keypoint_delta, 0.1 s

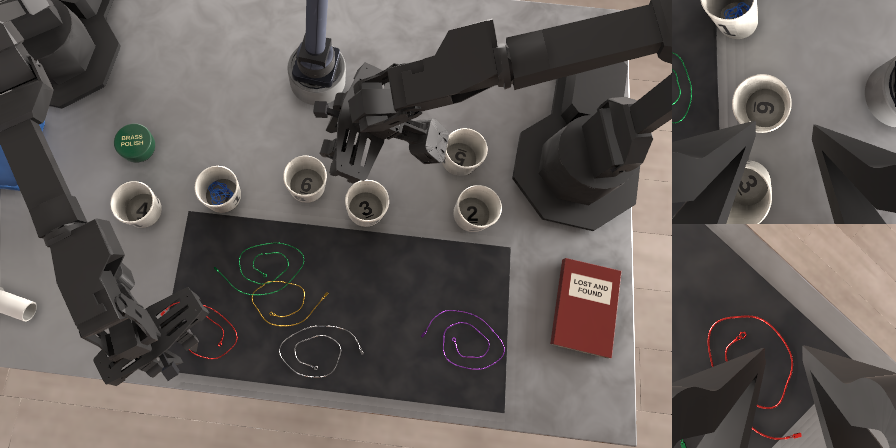R -230 772 1, 16 97 -19, -78 1 -63, 23. L -13 681 291, -41 91 10, 24 0 97, 35. Camera 831, -1 97 24, 100 1 0

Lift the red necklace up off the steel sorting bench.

R503514495493503508493503508 L500500500499500500500500500
